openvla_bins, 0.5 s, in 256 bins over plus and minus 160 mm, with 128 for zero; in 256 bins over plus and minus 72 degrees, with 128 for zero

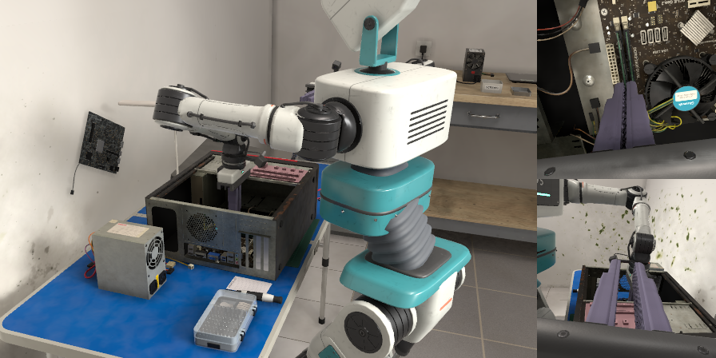R 119 -243 1629, -50 32 -81, -87 -20 46, 16. L -96 118 1499, -1 93 37, -33 35 -88, 2. Base. Camera 739, 1 -93 -38

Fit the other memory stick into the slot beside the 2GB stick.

128 128 128 128 128 128 32 128 128 128 128 128 128 18 128 128 128
